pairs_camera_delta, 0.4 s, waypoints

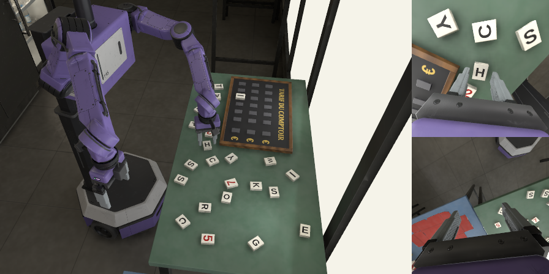R -258 148 997, -1 70 72, 35 -67 66, 94. L 5 15 1435, 0 70 72, -99 11 -11, 48. Base. Camera 1896, 1 -70 -72

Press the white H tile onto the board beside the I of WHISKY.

R: position x=+0 y=+0 z=+0 | L: position x=+0 y=+14 z=+14 rotation rx=+0.0 ry=+0.0 rz=-0.1
